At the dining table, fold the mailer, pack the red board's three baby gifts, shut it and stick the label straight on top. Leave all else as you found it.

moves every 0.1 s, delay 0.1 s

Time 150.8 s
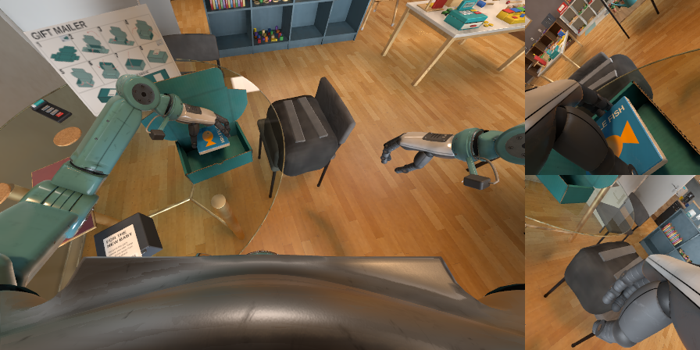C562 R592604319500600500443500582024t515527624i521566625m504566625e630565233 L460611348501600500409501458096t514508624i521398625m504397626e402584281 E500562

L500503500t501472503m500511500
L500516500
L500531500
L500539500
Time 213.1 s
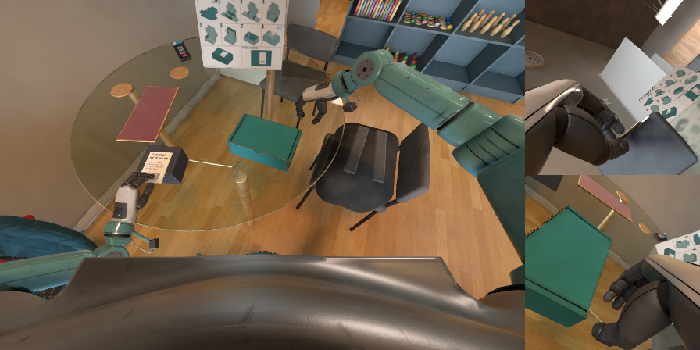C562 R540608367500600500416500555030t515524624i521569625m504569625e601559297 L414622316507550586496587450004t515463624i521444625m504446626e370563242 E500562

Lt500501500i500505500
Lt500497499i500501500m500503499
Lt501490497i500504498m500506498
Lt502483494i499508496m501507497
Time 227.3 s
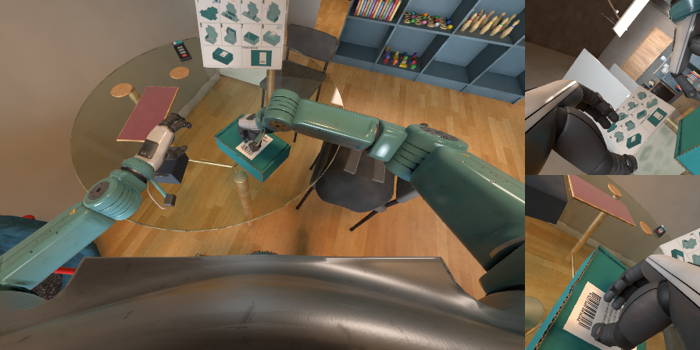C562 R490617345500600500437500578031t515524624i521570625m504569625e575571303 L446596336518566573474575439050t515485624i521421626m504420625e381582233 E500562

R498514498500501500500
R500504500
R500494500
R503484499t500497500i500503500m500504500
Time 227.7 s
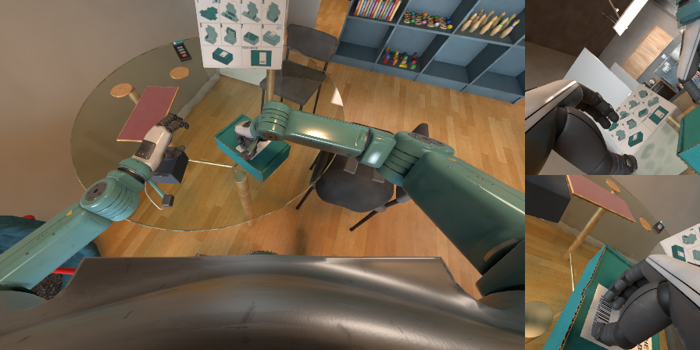C562 R489619344500600500438500579031t515524624i521570625m504569625e574572302 L445596336517566573474575439050t515485624i521421626m504420625e381582233 E500562

R517473495t500491500i500509500m500510500
R533469490t500491500i500509500e535484499
R543472487
R548477487 L500500500
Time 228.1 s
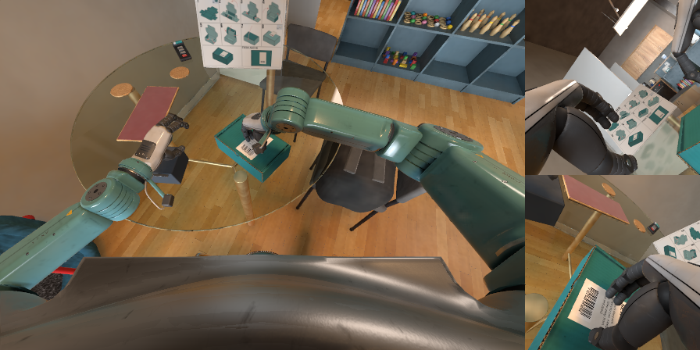C562 R500608341500600501438499579048t515515624i521579625m504579625e586567301 L445596336517566573474575439050t515485624i521421626m504420625e381582233 E500562

R551485487
R553489488
R554492488
R554492489e546483469
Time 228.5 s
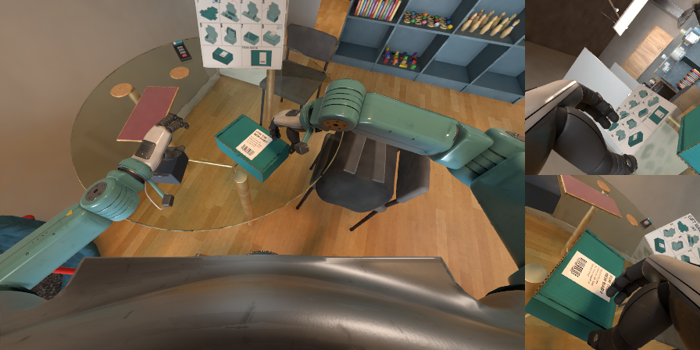C562 R522602335500600501438499579050t515515624i521579625m504579625e606563291 L445596336517566573474575439050t515485624i521421626m504420625e381582232 E500562

R553492489e544480466
R551492489e539479464
R542494491
R531495494
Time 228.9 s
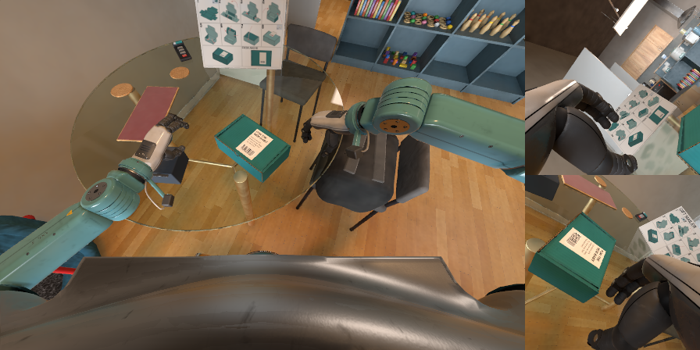C562 R543599331500600501438499579050t515515624i521579625m504579625e622555277 L445596336517566573474575439050t515485624i521421626m504420625e381582233 E500562

R516498497
hold
hold
R500500500
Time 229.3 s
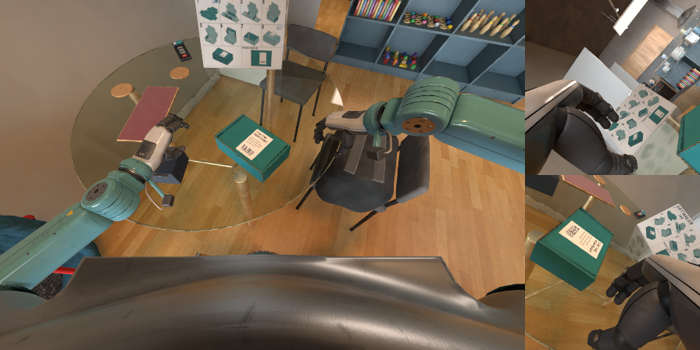C562 R547598330500600500438500578050t515515624i521579625m504579625e625553273 L445596336517566573474575439050t515485624i521421626m504420625e381582232 E500562

hold
hold
hold
hold
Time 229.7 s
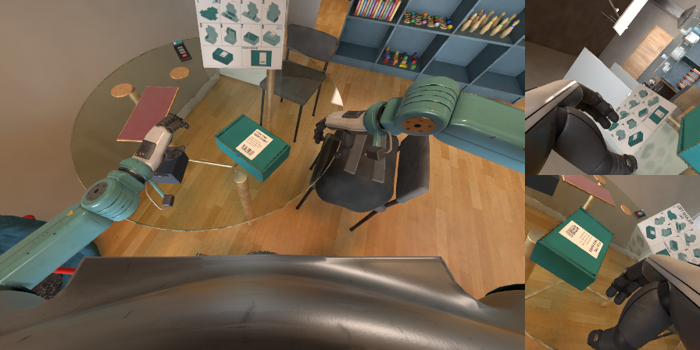C562 R547598330500600500438500579050t515515624i521579625m504579625e625553274 L445596336517566573474575439050t515485624i521421626m504420625e381582232 E500562

hold
hold
hold
hold
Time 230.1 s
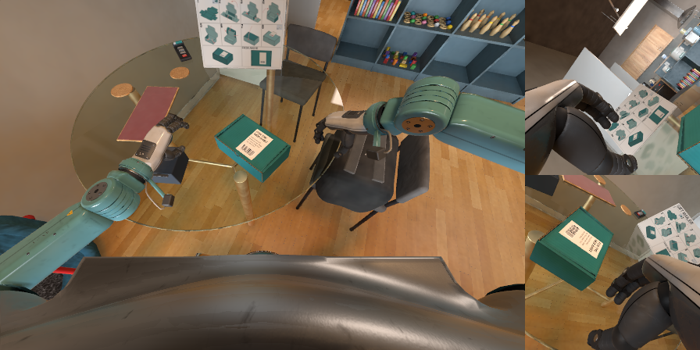C562 R547598330500600500438500579050t515515624i521579625m504579625e625553274 L445596336517566573474575439050t515485624i521421626m504420625e381582233 E500562

done
